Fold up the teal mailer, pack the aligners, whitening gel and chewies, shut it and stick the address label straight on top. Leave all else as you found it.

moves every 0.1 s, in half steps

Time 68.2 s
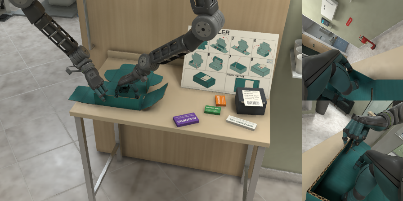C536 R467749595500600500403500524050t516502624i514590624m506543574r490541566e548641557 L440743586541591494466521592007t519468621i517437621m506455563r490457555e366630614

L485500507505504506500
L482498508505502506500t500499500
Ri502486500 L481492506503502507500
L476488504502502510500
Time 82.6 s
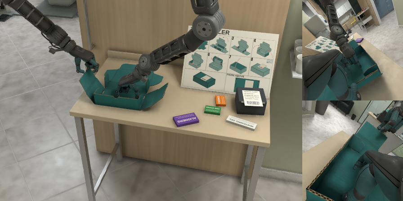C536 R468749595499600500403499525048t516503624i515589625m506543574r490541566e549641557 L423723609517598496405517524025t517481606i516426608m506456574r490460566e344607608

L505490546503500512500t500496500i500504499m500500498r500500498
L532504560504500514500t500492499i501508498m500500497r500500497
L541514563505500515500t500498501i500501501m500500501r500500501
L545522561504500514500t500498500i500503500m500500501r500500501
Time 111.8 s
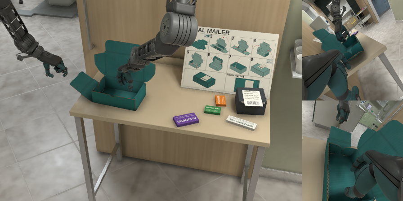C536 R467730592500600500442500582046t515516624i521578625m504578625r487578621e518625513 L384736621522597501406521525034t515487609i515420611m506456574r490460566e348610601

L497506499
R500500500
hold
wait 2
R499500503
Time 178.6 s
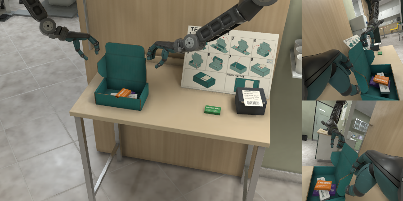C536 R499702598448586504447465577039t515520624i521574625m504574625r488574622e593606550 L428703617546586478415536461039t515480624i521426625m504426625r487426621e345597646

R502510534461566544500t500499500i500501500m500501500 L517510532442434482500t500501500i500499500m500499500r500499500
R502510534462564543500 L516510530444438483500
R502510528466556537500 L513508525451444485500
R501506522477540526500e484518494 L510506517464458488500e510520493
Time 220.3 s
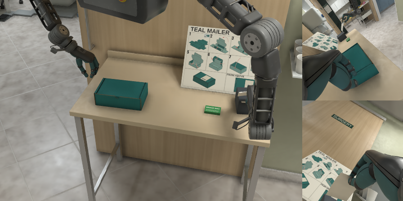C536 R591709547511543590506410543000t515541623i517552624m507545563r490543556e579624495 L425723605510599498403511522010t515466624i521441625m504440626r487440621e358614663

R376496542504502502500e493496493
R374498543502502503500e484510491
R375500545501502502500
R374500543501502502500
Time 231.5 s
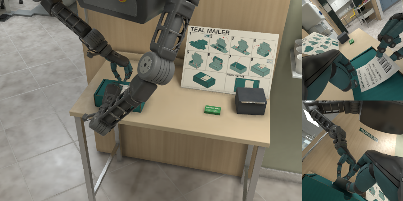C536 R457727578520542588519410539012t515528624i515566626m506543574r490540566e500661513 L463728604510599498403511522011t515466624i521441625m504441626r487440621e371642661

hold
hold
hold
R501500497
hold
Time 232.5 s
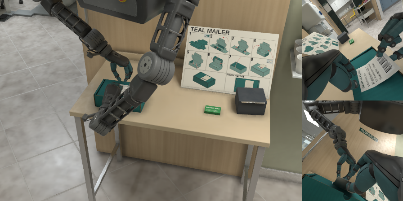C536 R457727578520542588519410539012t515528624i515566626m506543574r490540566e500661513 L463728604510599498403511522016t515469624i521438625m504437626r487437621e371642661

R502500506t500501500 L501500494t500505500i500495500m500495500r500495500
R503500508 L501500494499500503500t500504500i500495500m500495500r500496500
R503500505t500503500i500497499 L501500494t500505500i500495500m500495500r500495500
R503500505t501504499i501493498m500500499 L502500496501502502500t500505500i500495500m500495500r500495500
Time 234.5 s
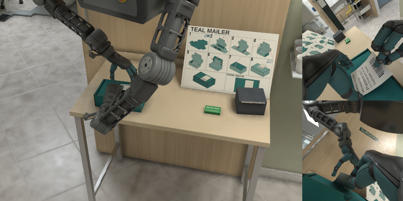C536 R458727579520542588519410539000t515541624i517550625m506544571r490540563e501661513 L464728598503600499403503523079t515500624i521406626m504406626r487405622e375647660

Rm500500497r500500497 L501500497501502502500t500505500i500495500m500495500r500495500
Rm500500497r500500497 L501500494t500505500i500495500m500495500r500495500
Rm500500497r500501497 L501498494501500502500t500505500i500496500m500495500r500495500
L501500494499500503500
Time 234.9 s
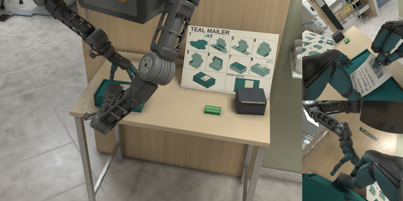C536 R458727580520542588519410539000t515541624i517550625m506544567r490541559e501661513 L464728598502600500403502524093t515507624i521399625m504399626r487399622e375647660

Rm500500497r500501498 L501502494499500503500
L502508499501500502500
L499514498
Rm500501498r500501499 L499520498
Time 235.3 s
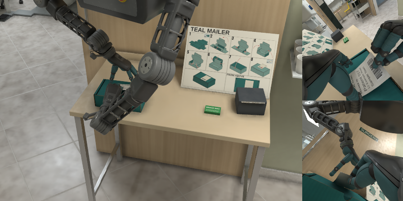C536 R458727579520542588519410539000t515541624i517550625m506544564r490542557e501661513 L464729597500600500403500524096t515509624i521398625m504398626r487397622e376649659

L500520500
L501518502
L500516500
L502512499
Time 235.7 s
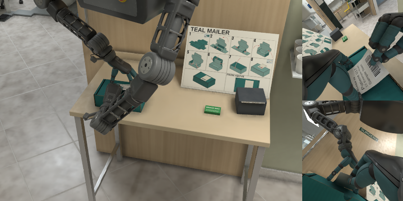C536 R458727580520542588519410539000t515541624i517550625m506545563r490543556e501661513 L464733597501600500403501524096t515509624i521398625m503398626r487397622e377650659

Lm501499500
R501498502 L498508501
R501496504
R503492508 Lm501498500
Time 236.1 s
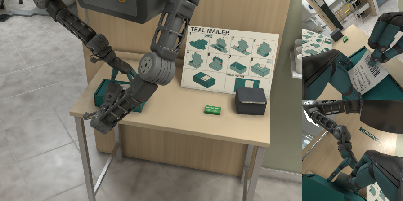C536 R458727580520542588519410539000t515541624i517550625m506545563r490543556e501661512 L464733597502600500403502524096t515509624i521398625m504399625r487397622e377650658

R504488509 L497508499
R504486512 Lm501498500
R504486512
R501486509 Lm501497501
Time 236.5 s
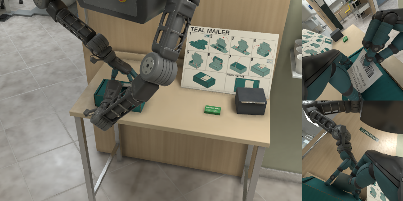C536 R458724583520542588519410539000t515541624i517550625m506545563r490543556e502660510 L464733597502600500403502524096t515509624i521398625m504398625r487397622e377650658

R503488505
R501490502 Lt500499500
R502492499 Lm502497501
R499492496
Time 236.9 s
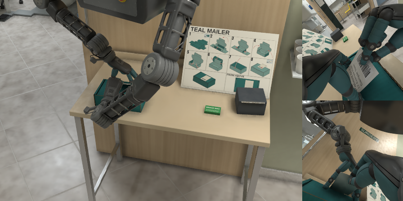C536 R459722583520542588519410539000t515541624i517550625m506545563r490543556e503659508 L464733597502600500403502524096t515509624i521398625m504398625r487397622e377650658

R498492494 Lm502497501
R500492493
R500494493 Lm501496500
R501496494
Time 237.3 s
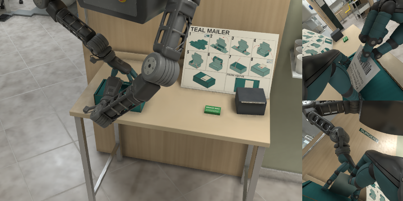C536 R458720582520542588519410539000t515541624i517550625m506545563r490543556e504659507 L464733597502600500403502523096t515509624i521398625m504398625r487397622e377650658

R501496497
hold
hold
hold
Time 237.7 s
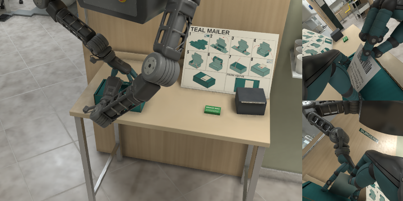C536 R458720582520542588519410539000t515541624i517550625m506545563r490543556e504658506 L464733597502600500403502523096t515508624i521398625m504398625r487397622e377650658

L500500500t500498500
L500492500i500501500m501498501r500501500
R502500503 L500476500t500498501
R503500508501500504500 L501462502t500498501i500503500m499504500r500503500
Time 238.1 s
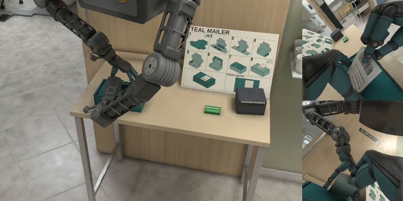C536 R458720582520542588519410539000t515541624i517550625m506545563r490543556e504658506 L464730597501600500403501524094t515507624i521399626m505396626r487398622e377649659

R504500512502498506500 L501458502
R507500514503498508500 L499462503t500496500i500504500m499503500r500505500
R507502514503498508500 L499474503498500501500m500504500
R505504514502498511500 L499486503497500502500i500504500m500504500r500505500
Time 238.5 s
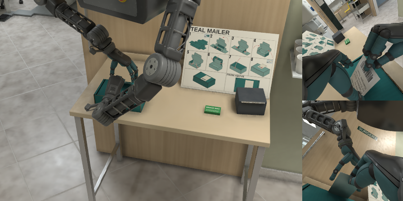C536 R460720585516542589524410538000t515541624i517550625m506545563r490543556e505659507 L464723597500600499403500524085t515502625i521404626m504401626r487403622e375647661

R504508509498498508500 L499494503t500497500i500504500m500504500r500504500
R503514501495498506500 L498498504496500501500t500497500i500504500m500504500r500505500
R500520493491500504500 L498500504t500497500i500504500m500504500r500504500
R499522491488500504500 L499500506496500501500t500497500i500504500m500510500r500505500
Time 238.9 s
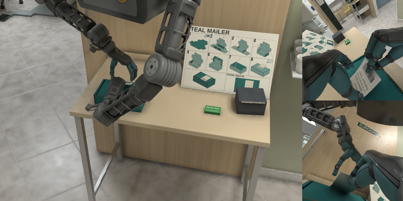C536 R460723585514546587528413542000t515541624i517550625m506545563r490543556e505659507 L464723598499600497403500524076t515499625i521409626m504406626r487409622e375645662

R497520492485500503500 L498500504t500497500i500504500m500505500r500504500
R498520494483500504500 L501500504496500501500t500492500i500504500m500505500r500505500
R499516496482500505500 L499500503t500496500i500504500m500505500r500504500
R500514500481500504500 L499502506498500501500t500493500i500504500r500505500
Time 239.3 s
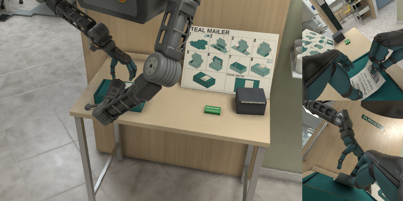C536 R460728584512557581530420552000t515541624i517550625m506545563r490543556e505658505 L463723599499600494403500524064t515493625i521414626m504414626r487415622e375644663

R502512503481500504500 L499502503498500501500t500498500i500504500m500505500r500505500
R502510506483500504500e508492487 L498504501t500492500i500504500m500505500r500505500
R502506506488500504500 L500506500t500498500i500504500m500505500r500505500
R501504504491500501500 L500506500t500493500i500505500m500506500r500505500
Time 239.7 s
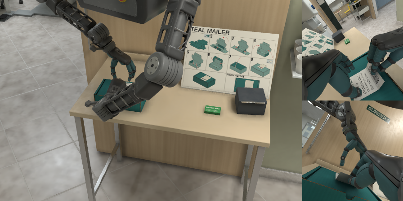C536 R460730585510566575532427560000t515541624i517550625m506545563r490543556e506656502 L463724599498600494403500524053t515487625i521420626m504420626r487421622e375644664

R499502503496500501500 L500504500t500497500i500505500m500506500r500505500
R500502500498500501500 L500506500t500492500i500505500m500506500r500505500
L500506500t500496500i500506500m500505500r500504500
R500500500 L500506500t500495500i500506500m500505500r500504500
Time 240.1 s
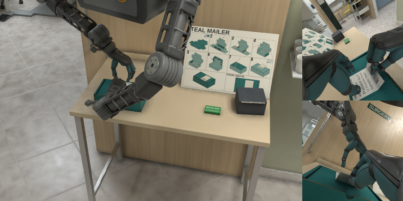C536 R460730585510567573533428561000t515541624i517550625m506545563r490543556e506655502 L463725599498600494403500524039t515481625i521427626m504427626r487427622e376645664

L500504500t500499499i500502499m500501499r500503500
L500504500t500492498i500504499m500503499
L500504500t500497500i500502500m500501500
Lt500494499i500504500m500502500
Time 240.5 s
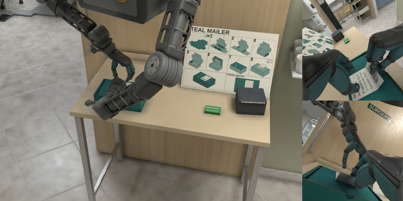C536 R460730585510567574533428561000t515541624i517550625m506545563r490543556e506655502 L463726599498600494403500524030t515475624i521431625m504430625r487429622e376645663

Lt501489498i500507499m500504499
Lt500501500i500499500m500499500
Lt499505501m500499500
Lm500498501
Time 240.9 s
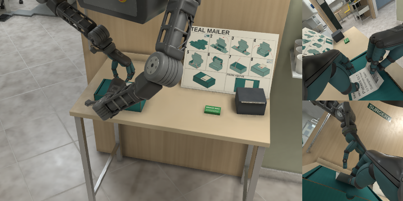C536 R460730585510567574533428561000t515541624i517550625m506545563r490543556e506655502 L463726599498600494403500524029t515475624i521431625m504431625r487429622e376645663

Rt505526488r500501500 L500502500
L500506500
L499510498
L499516496e499506491
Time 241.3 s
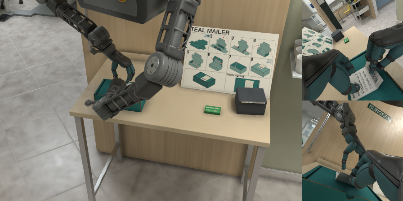C536 R460730585510567574533428561000t515541624i517550625m506545563r490543556e506655502 L463727599498600494403500524031t515476624i521430625m504430625r487429622e376645663

L499524496500502500500e500508490
L499526496
L499524498
L499520498
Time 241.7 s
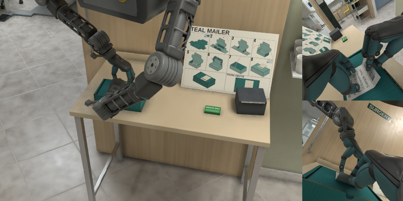C536 R460730585510567574533428561000t515541624i517550625m506545563r490544556e506655502 L463732598498600494403500525031t515476624i521430625m504430625r487429622e377647661

L499518498
L497516499
L496516501m500498501
Lm500497501
Lt501499500
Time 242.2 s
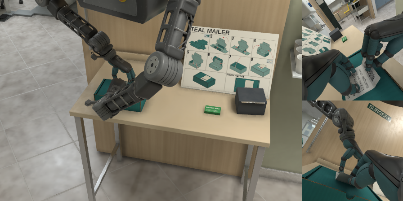C536 R460730585510567574533428561000t515542624i517550625m506545563r490544556e506655502 L464733598499600494403500525031t514477624i521430625m504432624r487429622e377648661

Lm500497502
Rt504519491i504479490 Lm500497502
Rt501507498i501493498 Lt501495499i500502499m500499501
Rt500499500i500501500 Lt501491499i500505499m500500501
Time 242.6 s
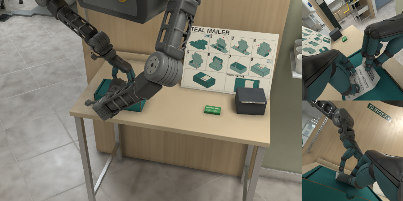C536 R460730585510567574533428561000t515541624i517551625m506545563r490544556e506655502 L464733598499600494403500525031t514477624i521431625m504432624r487429622e377648661

Rt500497500i500503500 Lt501490498
R501500502t501496500i500503500 L497516502t501489498i500504500m500501501
hold
Rt500498500 Lt501496500i499500500
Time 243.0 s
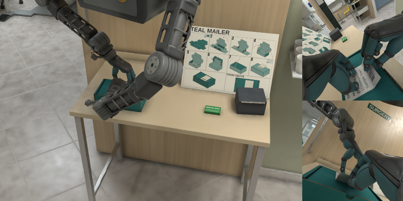C536 R460730585510567574533428561000t515538623i517554625m506545563r490544556e506655502 L464733598499600494403501525021t515470623i521436624m504432623r487430622e377648661

Lt500500501i500498500
Rt500495501i499505500m500500502r500499501 Lt500502501i500497501m500499502
R502498499t501493501r500498505 Lt500503501i500497501
R503496501t501490501i499507500m500499507r500499505 Lt500504501m500498501
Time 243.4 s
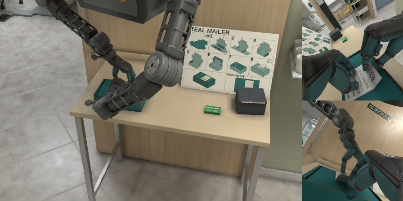C536 R460730585510567574533428561001t515535624i516557625m506545564r490542558e506655502 L464733598499600493403501525022t515470623i521433625m504433624r487430622e377648661

R501496502t501491501i499505500m500499504r500499505 Lt500504501i500498500
R499496503t500491500i499505500m500498505r500499505 Lt500505501
R499496503m500499504
R501496502t501496500r500499503 Lm500498502
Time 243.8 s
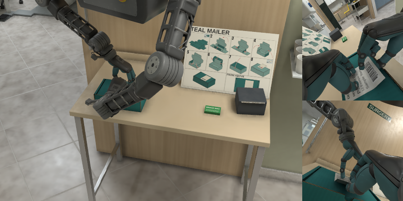C536 R460729585510567574533428561014t514524624i515563625m506543571r490541564e506655501 L464733598499600493403501525023t515470623i521432625m504433623r487430622e377648661

R500496500m500500502
Rt501501500m500501502
Rt501502500 Lm500497502
Rt501503500 Lt500505502
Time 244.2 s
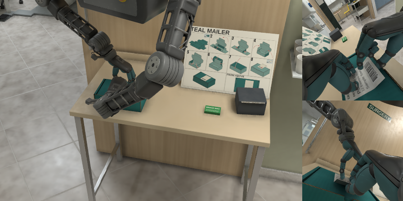C536 R460729586510567574532428561015t515524624i515564625m506543573r490540566e506655501 L464733598499600493403501525023t515470623i521431625m504433623r487430622e377648661

Rt501503500
Rt501503500m500500501
hold
Rt501502500 Lt500506501
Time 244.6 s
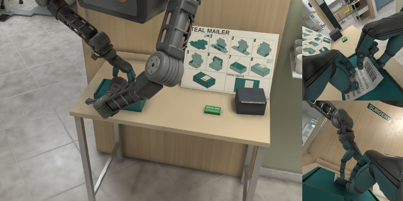C536 R460729585510567574533428561012t515527624i515564625m507543574r490540566e506655501 L464733598499600493403501525023t515470623i521431625m504433624r487430622e377648661

hold
R499498498
R499498496
R498500494t500501500
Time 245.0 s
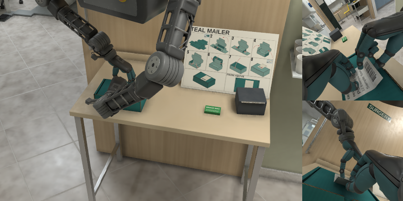C536 R460728585510567574533428561011t516527625i515564625m507543574r490540566e506655501 L464733598499600493403501525023t515470623i521431625m504433624r487430622e377648661

R496500491
R495498489
R498498489t499502500
R499500491
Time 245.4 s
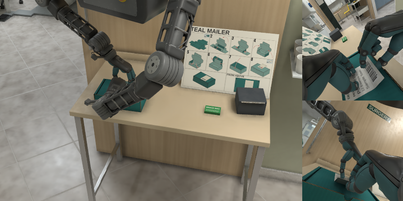C536 R460728583510567574533428561010t515529625i515564625m507543574r490540566e506654500 L464733598499600493403501525023t515470623i521431625m504433624r487430622e377648661

R499500491t500501500
R498500494
R499500496
hold
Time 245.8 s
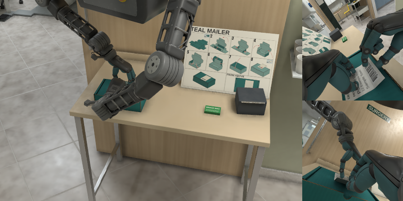C536 R459728582510567574533428561009t515530625i515564625m507543574r490540566e506654500 L464733598499600493403501525023t515470623i521431625m504433624r487430622e377648661

hold
hold
R499500498
R499500496
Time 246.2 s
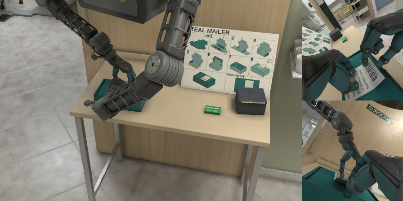C536 R459728582510567574533428561009t515530625i515564625m507543574r490540566e506654500 L464733598499600493403501525023t515470623i521431625m504433624r487430622e377648661

R497500492
R496500491
R496500491
R498500489
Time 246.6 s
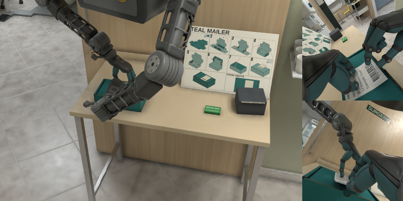C536 R459728580510567574533428561009t515530625i515564625m507543574r490540566e506653500 L464733598499600493403501525023t515470623i521431625m504433624r487430622e377648661

R498500489
R498500489
R498500489
R498500489
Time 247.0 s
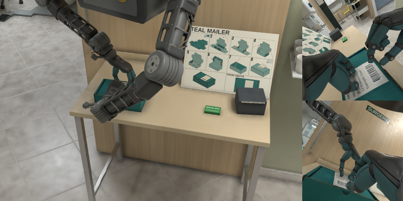C536 R458728578510567574533428561009t515530625i515564625m507543574r490540566e506653499 L464733598499600493403501525023t515470623i521431625m504433624r487430622e377648661

R497500492
R498500494
hold
hold
hold
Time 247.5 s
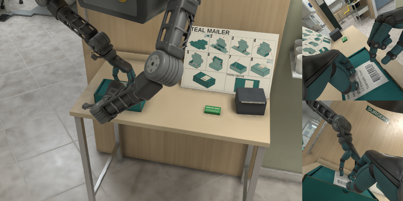C536 R458728577510567574533428561009t515530625i515564625m507543574r490540566e506653499 L464733598499600493403501525023t515470623i521431625m504433624r487430622e377648661

R500490486t500493500i500506500 L492512503
R502480467t500494500i500505500 L493506505
R519468446t500490500i500510500 L496498508
R541460436t500496500i500504500 L498492511
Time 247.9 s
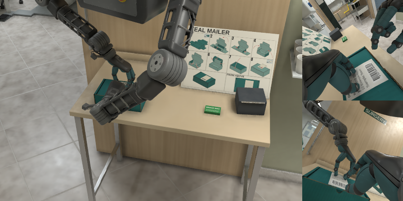C536 R461723569510567573533428561021t515522625i515572626m507544575r490540566e509649494 L463732599499600494403500525029t515475624i521431625m504431625r487430622e377648661

R567456435t500493500i500508500 L502490518t500502500i500499500
R578456441i500505500e581458452 L505494518504500499500
R565466457e577474471 L506506515511500498500
R544478472e558490489 L503514508515500497500
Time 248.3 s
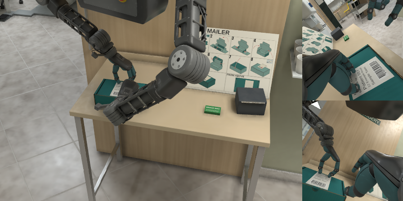C536 R475715558510567573532428562029t515517625i515578626m506543575r490540566e524641485 L464732602500600498403500525031t515476624i521430625m504430625r487430622e377647662

R521490488e533498499 L498514501515500497500
R507496495e510500500 L498512501514500495500
R500500500 L498512501
Lm500499500
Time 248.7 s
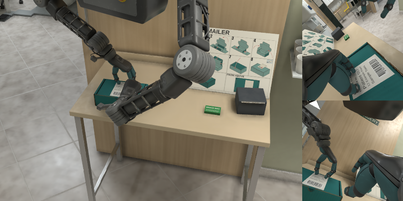C536 R476714557510567573533428561029t515516625i515578626m506543575r490540566e528641484 L464733602502600506403500525031t515477624i521431625m504431625r487430622e376648659

L498504501494500502500t500499501
L497498499488500504500
L494490487483500504500
L492486471483500504500
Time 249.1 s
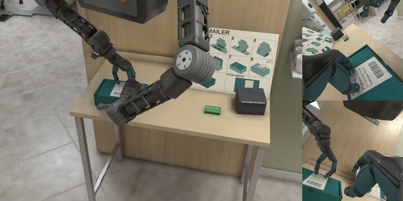C536 R476714557510567574533428561029t515516625i515578626m506543575r490540566e528641484 L463732600499600497403500525031t515476625i521430625m504430625r487430622e376647661

L489490452489500502500
L485496440
L484502441498500501500t500501500
L488508450
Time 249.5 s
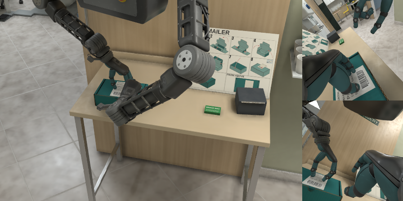C536 R476714557510567573533428561029t515516625i515578626m506543575r490540566e528641484 L461731589498600494403500525031t515476625i521430625m504430625r487430622e376650657

L493514468e496514473
L495518482
L497518492
L499514498
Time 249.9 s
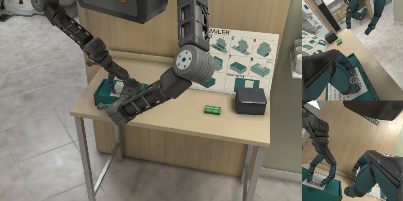C536 R476714557510567574533428561029t515516625i515578626m506543575r490540566e528641484 L460733585499600493403500525032t514477625i521430625m504431624r487430622e376652653

L497514499t501499500
hold
L498514501m500498502
hold
Lt502498500
Lm500497502
hold
Lt503497499m500496502
hold
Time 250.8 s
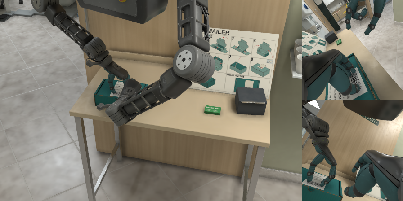C536 R476715557510567574533428561029t515516625i515578626m506543575r490540566e528641484 L460734585499600494403500525031t515477624i521430625m504432624r487430622e376652653

Lt503496499
L497510502t502497500m500495503
L497506502
L494494502t501501500i500497500m500491503r500497500
L492480503t499504500m500490503
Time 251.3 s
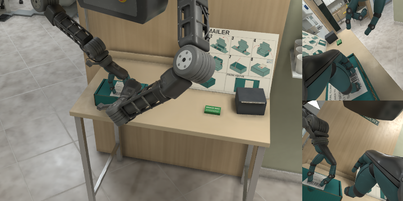C536 R476714557510567574533428561029t515516625i515578626m506543575r490540566e528641484 L460733585499600494403500525030t517475624i521430625m504429626r487429622e376652653

L485464506t498508500i500494500m500488501r500494500
L468450510m500498499
L440444515t499507500i500494500m500499498r500494500
L413444518
